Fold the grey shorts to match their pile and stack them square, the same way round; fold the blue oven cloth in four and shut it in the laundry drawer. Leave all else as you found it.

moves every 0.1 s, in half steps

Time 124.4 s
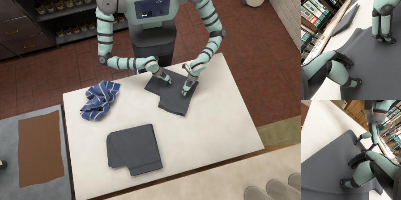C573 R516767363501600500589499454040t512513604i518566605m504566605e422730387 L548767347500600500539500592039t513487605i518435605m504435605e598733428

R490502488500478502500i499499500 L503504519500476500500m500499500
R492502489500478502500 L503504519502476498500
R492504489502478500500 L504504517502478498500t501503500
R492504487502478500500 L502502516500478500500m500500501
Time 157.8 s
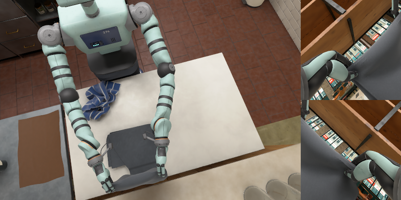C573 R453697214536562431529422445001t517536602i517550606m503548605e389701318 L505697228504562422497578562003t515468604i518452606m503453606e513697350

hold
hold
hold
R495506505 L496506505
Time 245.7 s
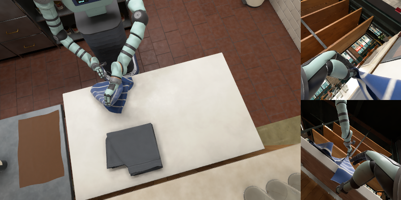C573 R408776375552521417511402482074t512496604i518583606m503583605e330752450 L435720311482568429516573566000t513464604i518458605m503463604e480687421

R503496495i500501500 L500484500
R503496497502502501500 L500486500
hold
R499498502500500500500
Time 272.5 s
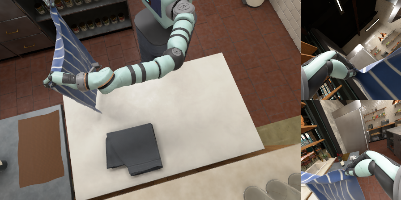C573 R396634391509544411400500490000t513537605i518542606m504543606e399672478 L408634306416554493554584504000t512463604i518459605m503462605e518654341

R489498467498492499500 L508496470499490502500
R489500464498492499500 L509498468499488502500
R489500464499492502500 L509498468500488500500
R489498464499492502500 L509498468500490500500
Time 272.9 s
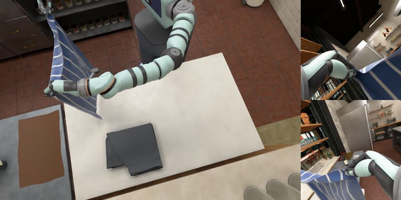C573 R393634383515544411401500483000t513537605i518543606m504543606e401672473 L410634298416553486553585509000t512463604i518459605m503462605e517654341

R488496465500492500500 L509498468499490502500
R489498467500492500500 L509498471499488502500
R491498471497494500500 L507496474500490500500
R493498475497494500500 L507496477500492500500
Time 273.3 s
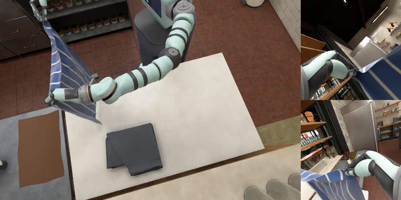C573 R391634374520544412403500478000t513537605i518543606m504543606e404670469 L411634290417553480551585512000t512463604i518459605m503462605e515654342

R492498479 L506498481499492502500
R493498483500496500500 L506496484499492502500
R497498492 L505496494
L503496503500498500500
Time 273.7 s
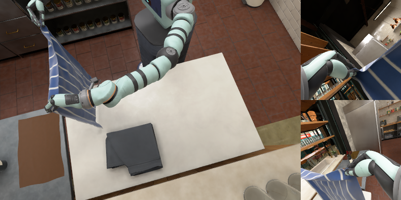C573 R389635369523544413403500474000t513537605i518543606m504543606e405669466 L412635285418552476550585514000t512463604i518459605m503462605e513654342

hold
hold
hold
R502496504
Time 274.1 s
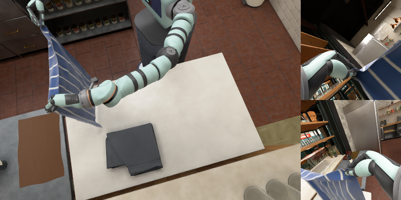C573 R389635370523544413403500475000t513537605i518543606m504543606e405669466 L412634285418552476550585515000t512463604i518459605m503462605e513654342

hold
R502494504
hold
hold
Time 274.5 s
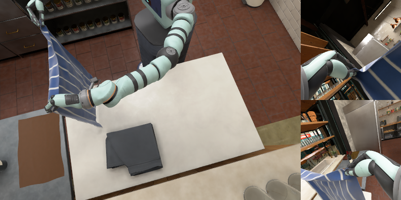C573 R389634370523544413403500475000t513537605i518543606m504543606e405669466 L412635285418552476550585515000t512463604i518459605m503462605e513654342

hold
E501500
E513512
E535534
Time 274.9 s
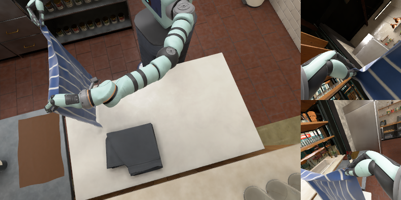C573 R389634370523544413403500475000t513537605i518543606m504543606e405669466 L412634285418552476550585515000t512463604i518459605m503462605e513654342

E554553
E556556
E539539
hold
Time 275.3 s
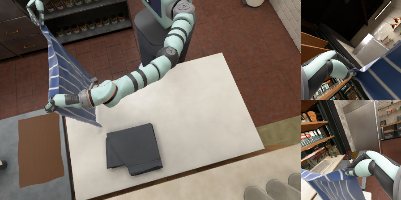C573 R389634370523544413403500475000t513537605i518543606m504543606e405669466 L412634285418552476550585515000t512463604i518459605m503462605e513654342

hold
hold
hold
hold
hold
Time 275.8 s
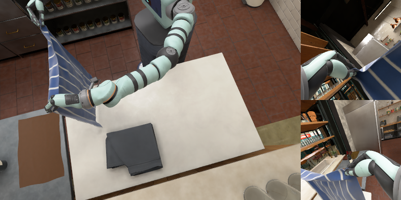C573 R389634370523544413403500475000t513537605i518543606m504543606e405669466 L412634285418552476550585515000t512463604i518459605m503462605e513654342

R512504507501500502500 L511504509
R521512510 L522510511
R527514511503498501500 L530512511501500497500
R530516511506498501500 L531514513
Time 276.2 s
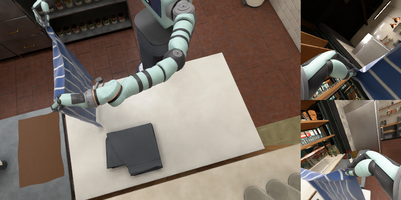C573 R394637371523545414403500474000t513537605i518543606m504543606e405671467 L417637287419553476551585515000t512463604i518459605m503462605e520655340

R531518513506500501500 L530516516501500497500
R531520513506500501500 L530518516501500497500
R531522513 L532520515502500496500
R533524514504498502500 L533522514502500496500
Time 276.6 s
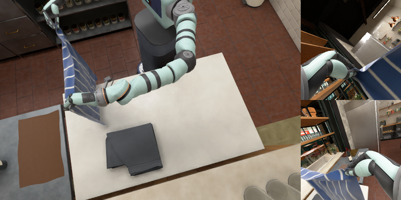C573 R399642372522548415403500474000t513537605i518543606m504543606e404675468 L423642288420555476553584516000t512463604i518459605m503462605e530655338

R536524514506498501500 L536524514501502494500
R538526513506498501500 L538524513501502494500
R538528513506498501500 L539526515501500494500
R538530513506496501500 L539526515501500494500
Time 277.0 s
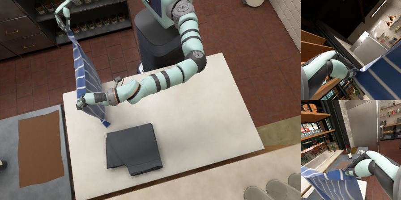C573 R409650375523552417404499473000t513537605i518543606m504543606e404679468 L432649291422558477556581516000t512463604i518459605m503462605e541656338

R539530515 L539528515501500494500
R542532515504496499500 L540530516503500493500
R542534515506496501500 L542532515503500493500
R543534514506496501500 L542534515503500493500
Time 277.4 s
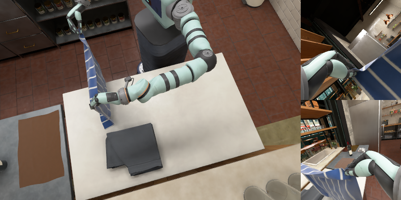C573 R418658377524554420404499471000t513537605i518543606m504543606e404684469 L441657293425562477559578518000t512463604i519459605m503462605e551656339

R543536514506496501500 L543536517503500493500
R545534516506496501500 L545534516502500492500
R545536516506496501500 L545534516502500492500
R545536516506496501500 L545534516503500493500
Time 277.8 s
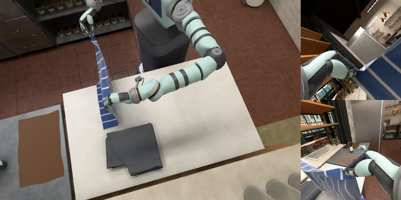C573 R428666380526557422405500468000t513537605i518543606m504543606e405688469 L451666296428566478563575519000t512463604i519459605m503462605e561657342

R545536516506496501500 L545536516503500493500
R543538514506496501500 L545536516502500492500
R543536514506498501500 L545536516503498493500
R545534516506498501500 L545536513503498493500
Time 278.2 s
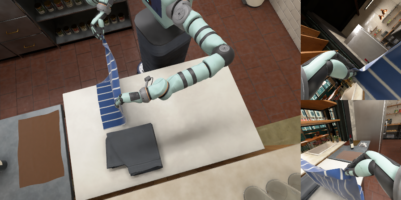C573 R437675383527560425406500466000t513537605i518543606m504543606e406692468 L460675299432570478566572522000t512463604i519458605m503462605e570657346

R545534516507496503500 L545534513501500494500
R543532514 L543534514501500494500
R537528511504498502500 L539530515503500493500
R530524511504498502500 L530524516503502493500
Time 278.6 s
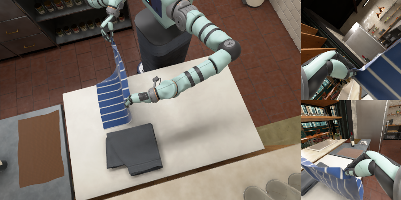C573 R446683385527563427406499465000t513537605i518543606m504543606e408695466 L469682301435573480570568522000t512463604i519458605m503462605e575655350

R527520511504498499500e509510492 L527522515501500494500e498448518
R531522513504498499500 L536524514499498496500e495440528
R536532514506498501500 L543526510499496496500
R538526513504498502500e519520485 L542522512501498494500
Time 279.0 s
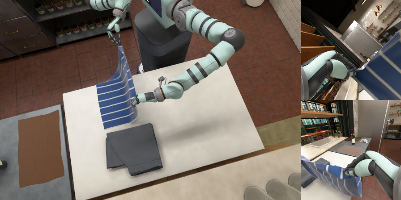C573 R453689387527566430407500464000t513538605i518543606m504543606e411697464 L476688303438575479572566523000t512462604i519458605m503462605e575645354

R541532513504496502500e529538485 L542530515503500493500
R541530513504496502500e538550484 L542530515503500493500
R538528513506498501500e548558485 L539528515501498494500
R535528512506498501500e551558487 L536526514501498494500
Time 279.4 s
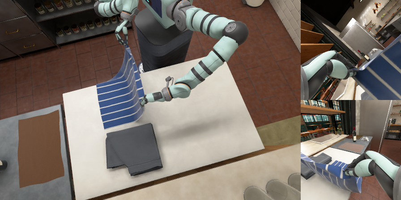C573 R462696389528568433408500462000t513538605i518543606m504543606e419708461 L485696305441578480574563525000t512462604i519458605m503462605e576640358

R535526512504498502500e548552492 L533526514501500494500
R532524512e544544494 L531526513501500494500
R530522511503500501500e539538497 L530522511501500494500
R530522511504498502500e535532498 L527520511503500493500
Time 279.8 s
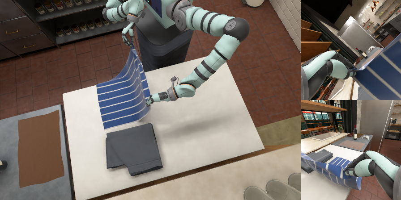C573 R468701391528570434408500461000t513538605i518543606m504543606e429718460 L491701307443580481576560526000t512462604i519458605m503462605e576637360

R528520510e532528500 L527518511
R526520509503498501500e529524500 L524518510502498496500
R523518509e524520500 L521516510
R516512509503500501500 L516510509501500497500
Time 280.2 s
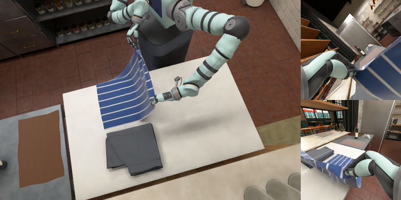C573 R474707392528571436408500460000t513538605i518543606m504543606e435724460 L497706308446582481577557527000t512462604i519458605m503462605e576636361

R506502505
hold
hold
hold
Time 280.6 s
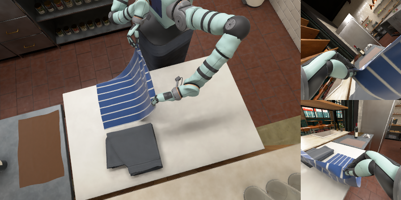C573 R474707392528572436408500460000t513538605i518543606m504543606e436725460 L497707309447582482578557527000t512462604i519458605m503462605e576636361

hold
L502496503
R499498503
hold
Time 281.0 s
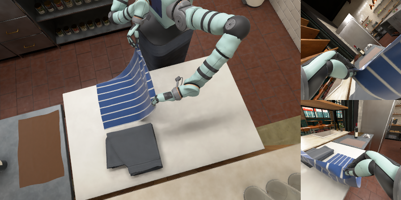C573 R474707392528572436408500460000t513538605i518543606m504543606e436725460 L497707309447582482578557527000t512462604i519458605m503462605e576636361

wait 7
R501498504
hold
R498498504 L497498502
R488498501 L488498501
R479500497 L479500497501500497500
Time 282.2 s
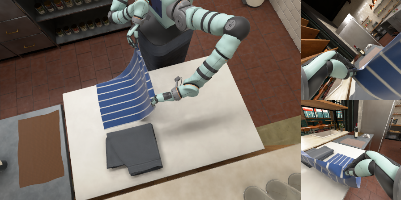C573 R473708392528572436408500460000t513538605i518543606m504543606e435724460 L496707308447582482578557527000t512462604i519458605m503462605e576637361

R473502496 L473502496
R472502497500502500500 L471502496501500497500
R472502497e470486513 L468504495
R471504496498502501500e467484515 L468506495501500497500
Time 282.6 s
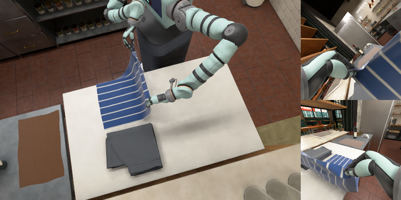C573 R467709391527572436408500461000t513538605i518543606m504543606e428722463 L490709307448584482579555527000t512462604i519458605m503462605e576642357

R468506495e468486517 L468506495501500497500
R466508496500502500500e471490517 L466508496501500497500
R466510496e474490518 L463508496501500497500
R465512495500502500500e476490519 L465510495499500496500
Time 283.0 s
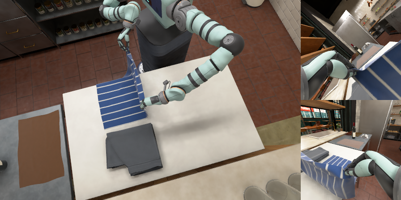C573 R460711389526572435407500462000t513538605i518543606m504543606e422719467 L483711305450585483581553527000t512462604i519458605m503462605e576651352

R465514495e477492520 L467514494499498496500
R465516495500502500500e481496522 L467516491
R464520493e493510522 L464520493501498497500
R465524495503502501500e501518523 L462524494501498497500
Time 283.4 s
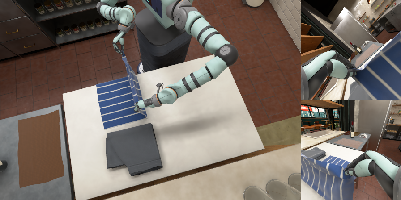C573 R452715387525572435407500464000t513538605i518543606m504543606e418719472 L475715303452586483581550528000t512462604i519458605m503462605e573661347

R463530496503504501500 L462526494501498497500
R462530494501504502500 L464528493501496497500
R464534493 L462532494501496497500
R464536493501502502500 L462534494501496497500
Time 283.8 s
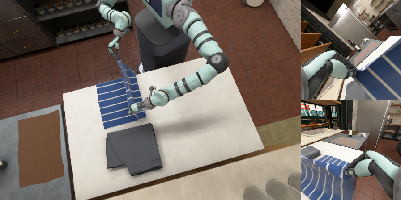C573 R443723385523573436406499466000t513537605i518543606m504543606e416721478 L466723301455588483582548531000t512462604i519458606m503462605e566668342

R462536494503504501500 L464534493499496496500
R462536494 L464534493499496496500
R464536493503502501500e487494513 L464534493501496497500e457528486
R462536494503502501500e488494511 L464536493501496497500
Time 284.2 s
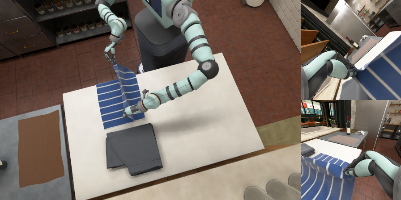C573 R435732382521574437405500468000t513537605i518543606m504543606e414721481 L457732298458589483583545533000t512462604i519458606m503462605e558675338

R462534494501504502500e492496510 L462534494501496497500
R462534494e493496507 L464532493501496497500
R464532493503502501500 L464530493501494497500
R464532493503502501500 L465532495501494497500
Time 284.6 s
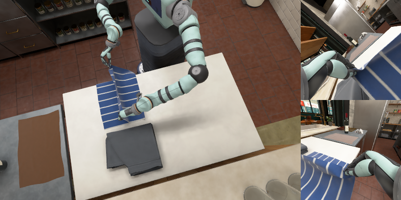C573 R426741380520576437405500470000t513537605i518543606m504543606e412720483 L449741296460590483583543536000t512462604i519458606m503462605e548681337

R464530493503504501500 L464530493501496497500
R465530495503504501500 L466530492501496497500
R465530495 L467530494499494498500
R466530496503502501500 L468530495499494498500
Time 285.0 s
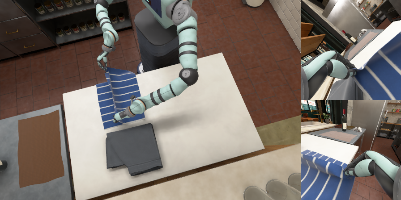C573 R419747378518577438404500472000t513537605i518543606m504543606e412720484 L442747294462591483582542539000t512462604i519458606m503462605e538687336

R468530495504504502500e498494494 L469528494501496497500
R469528494e499492491 L469526494501496497500
R471526496 L469524494
R471526496 L472524495499498498500
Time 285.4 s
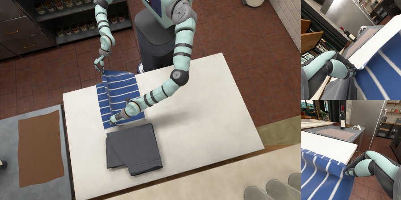C573 R411755376517578440404500473000t513537605i518543606m504543606e412719483 L434755292464592482582540542000t512462604i519458606m503462605e528692338

R473526496500502500500 L476526497501498497500
R476524497 L476522497501498497500
R476522497 L476520497501498497500
R478520496 L479520497501498497500
